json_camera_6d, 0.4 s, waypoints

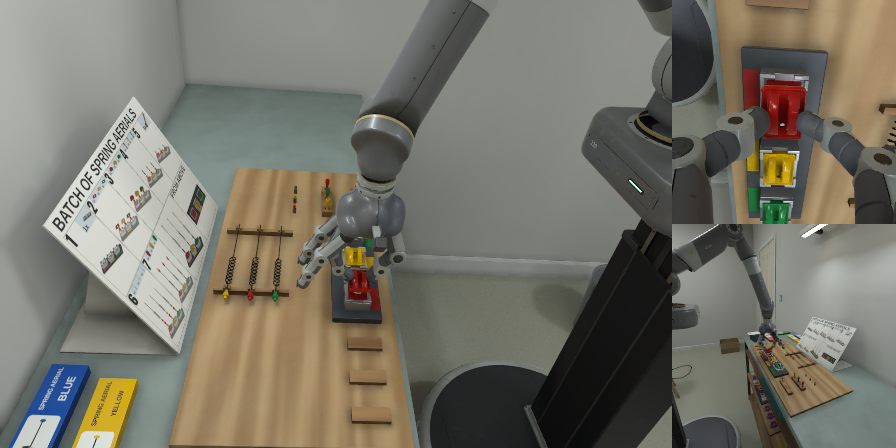R 43 84 911, -10 79 60, -99 -6 -9, 21, tips 0 -24 175, 30 101 173, 0 20 177, -30 100 174. Base. Camera 708, 8 -79 -60
{"arm": {"position": [0.043, 0.084, 0.911], "rotation": [0.037, 0.606, -0.795, -0.994, -0.060, -0.092], "gripper": 0.021, "thumb": [0.000, -0.024, 0.175], "index": [0.030, 0.101, 0.173], "middle": [0.000, 0.020, 0.177], "ring": [-0.030, 0.100, 0.174]}, "base": [0.000, 0.000, 0.000]}

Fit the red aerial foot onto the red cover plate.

{"arm": {"position": [0.042, 0.087, 0.913], "rotation": [0.034, 0.606, -0.795, -0.994, -0.062, -0.089], "gripper": 0.006, "thumb": [0.000, -0.020, 0.174], "index": [0.030, 0.101, 0.174], "middle": [0.000, 0.015, 0.176], "ring": [-0.030, 0.101, 0.174]}, "base": [0.000, 0.000, 0.000]}
